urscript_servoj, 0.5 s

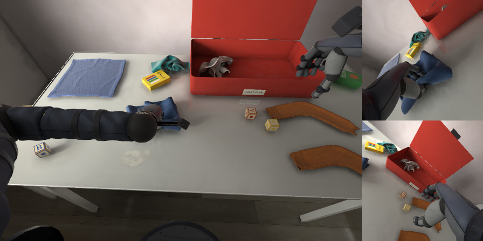R joints 106 69 -82 123 -100 82 -131, 481 -264 263, 0 0 -100, 100 10 0, 60, tips 15 9 125, 21 84 125, 4 84 125, -13 84 122, -28 87 109. L joints 67 42 -92 126 20 -90 95, 488 131 20, 15 3 -99, -98 -15 -15, 2, tips 20 -44 121, 29 -60 125, 5 -61 125, -12 -56 122, -28 -57 109. Torso joints 567. Base. Head 6 52. Camera 124 8 531, 61 6 -79, 10 -99 0
servoj([1.8419, 1.2057, -1.4238, 2.1423, -1.7531, 1.4240, -2.2863]) # right
rq_move(95) # right
set_thumb([0.015, 0.009, 0.125]) # right
set_index([0.021, 0.084, 0.125]) # right
set_middle([0.004, 0.084, 0.125]) # right
set_ring([-0.013, 0.084, 0.122]) # right
set_little([-0.028, 0.087, 0.109]) # right
servoj([1.1684, 0.7331, -1.6005, 2.1927, 0.3565, -1.5721, 1.6592]) # left
rq_move(250) # left
set_thumb([0.020, -0.044, 0.121]) # left
set_index([0.029, -0.060, 0.125]) # left
set_middle([0.005, -0.061, 0.125]) # left
set_ring([-0.012, -0.056, 0.122]) # left
set_little([-0.028, -0.057, 0.109]) # left
set_torso([0.567])
set_base([0.000, 0.000, 0.0000])
set_head([0.1033, 0.9085])

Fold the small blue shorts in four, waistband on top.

rq_move(94) # right
set_middle([0.004, 0.085, 0.125]) # right
set_ring([-0.013, 0.085, 0.122]) # right
set_little([-0.028, 0.086, 0.109]) # right
servoj([1.1852, 0.7361, -1.5814, 2.1969, 0.3836, -1.5795, 1.6432]) # left
rq_move(255) # left
set_thumb([0.021, -0.076, 0.102]) # left
set_index([0.020, -0.038, 0.116]) # left
set_middle([0.005, -0.049, 0.120]) # left
set_ring([-0.013, -0.054, 0.122]) # left
set_little([-0.027, -0.056, 0.109]) # left
set_base([0.000, 0.000, -0.0001])
set_head([0.1026, 0.9059])
